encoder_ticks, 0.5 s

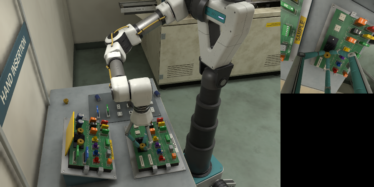R joints 65 11 -82 87 -114 92 97, 432 106 63, -2 0 -100, -92 39 1, 20, tips 0 -16 200, 14 7 199, -14 11 200. Torso joints 483. Base. Camera 757 748 892, -35 -71 -61, -89 45 -1
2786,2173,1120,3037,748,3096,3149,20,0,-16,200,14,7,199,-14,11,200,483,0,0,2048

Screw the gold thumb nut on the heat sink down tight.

2765,2171,1147,3039,726,3116,3384,4,0,-3,196,-3,2,193,0,-6,193,483,0,0,2048
